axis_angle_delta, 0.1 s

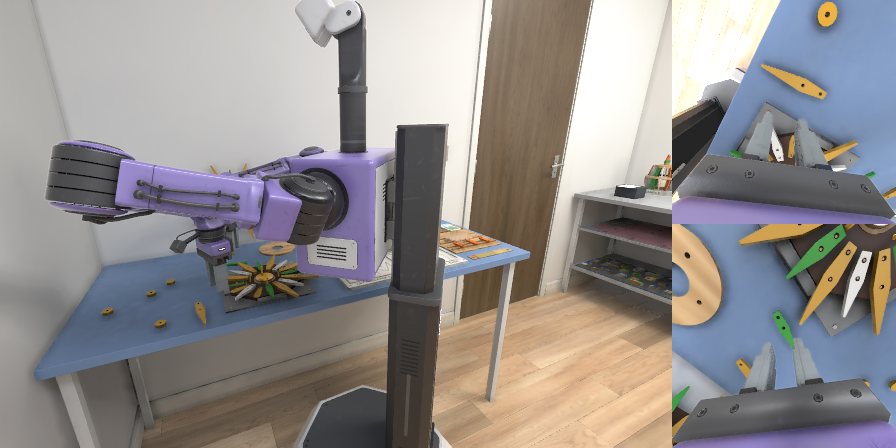R 522 -112 68, 0 0 -100, -29 96 0, 27. L 378 133 73, 0 -1 -100, 91 -41 1, 32. Base. Camera -176 722 455, 34 -89 -29, -94 -35 -2

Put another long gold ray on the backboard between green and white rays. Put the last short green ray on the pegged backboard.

right position: 0.4 0.7 -0.8; rotation: 0.00 0.00 1.00 11.5
left position: 0.6 0.7 -0.1; rotation: 0.00 0.00 1.00 12.5
base: 0.0 0.0 0.0
